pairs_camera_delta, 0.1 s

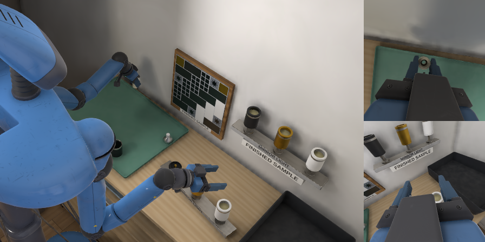R 135 208 1571, 87 4 49, 32 71 -63, 72. L -239 -198 2187, 23 40 89, 73 54 -43, 30. Base. Camera 1573, 8 -68 -73

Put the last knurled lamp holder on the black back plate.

R: position x=+2 y=-13 z=-13 | L: position x=+2 y=-13 z=-14 grip=-13 | base forward=+0 left=+0 turn_left=+0.0
